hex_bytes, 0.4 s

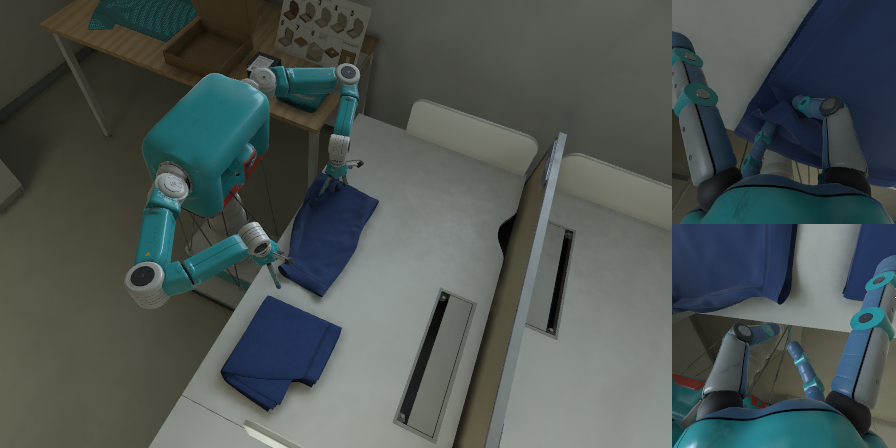R -124 1251 675, 13 97 22, -92 20 -33, 18, tips 0 -16 123, 96 0 108, 0 15 123, -96 0 109. L 91 1362 1085, 1 100 0, 78 -1 -63, 29, tips 0 22 124, 96 0 109, 0 -20 123, -93 0 111. Base. Camera 1392, 6 84 55, 100 -7 0

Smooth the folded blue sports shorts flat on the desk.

800800800800800800DAF800800800800800800800800800800800800800800800800800800E738007A97FB800800800800854803800800800800800800
